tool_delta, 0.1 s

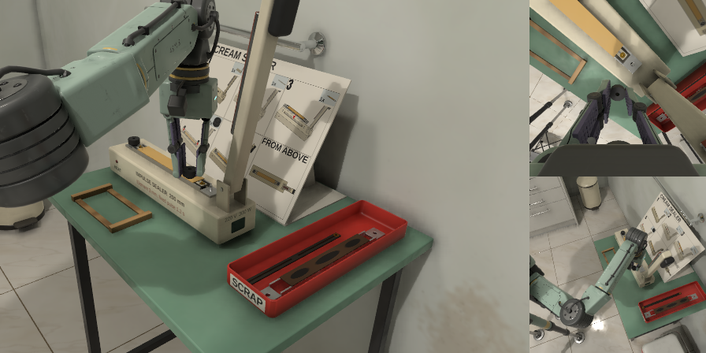R -111 340 722, -1 100 -1, 100 1 -10, 23. Base. Camera 477, 2 44 90, 100 -5 0

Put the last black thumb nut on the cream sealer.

R529519489499501470477 B500500500
